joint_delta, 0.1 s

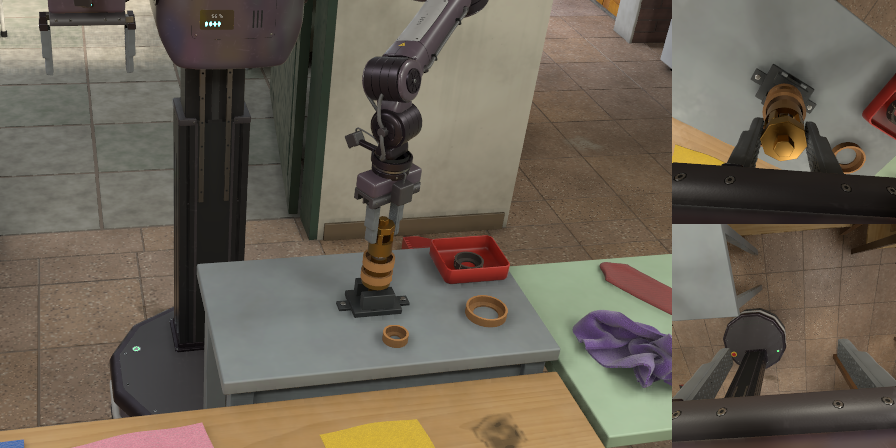R joints -16 146 33 100 -82 53 129, 448 -284 439, 0 0 -100, 0 -100 0, 110. L joints 105 31 -117 82 -72 15 165, 558 193 161, 0 0 -100, -43 90 -1, 42. Torso joints 802. Base. Camera 1930 -336 1094, -80 26 -53, 26 96 8

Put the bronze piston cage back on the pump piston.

R500500500500500500500500 L493499499497505495499490 B500500500
